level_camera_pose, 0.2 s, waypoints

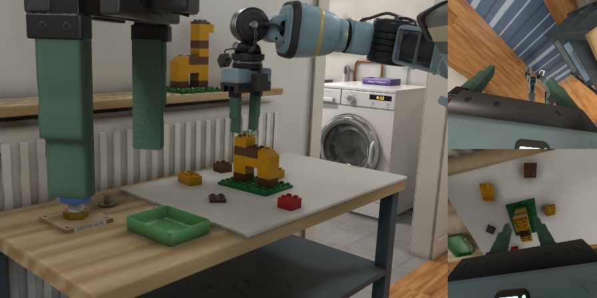R 48 170 1097, -1 100 1, 67 0 75, 48. L -61 61 299, 0 100 0, 16 0 99, 110. Base. Camera 1103, 1 20 98, 100 -3 0
R512542524499600501567500575048 L485515325500600500516500599110 B500500500

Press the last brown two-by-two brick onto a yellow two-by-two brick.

R509542531500600500566500575048
